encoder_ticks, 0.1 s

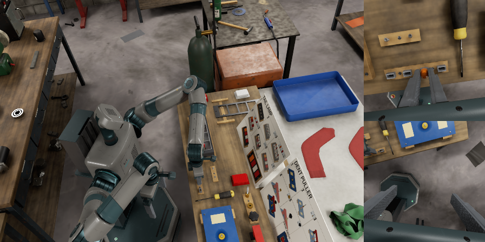R joints 148 48 -101 100 -44 115 -122, 417 -300 346, 0 0 -100, 0 -100 0, 128. L joints 126 13 -114 109 120 -67 105, 496 -3 42, 0 0 -100, 38 -93 0, 18. Torso joints 527. Base. Camera 805 -856 1541, -25 62 -75, 96 26 -11
3736,2597,902,3182,1542,3357,663,128,3476,2200,749,3293,3413,1286,3237,18,527,0,0,2048

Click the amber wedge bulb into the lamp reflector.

3736,2597,902,3183,1542,3357,663,128,3487,2204,760,3284,3429,1268,3228,0,528,0,0,2048
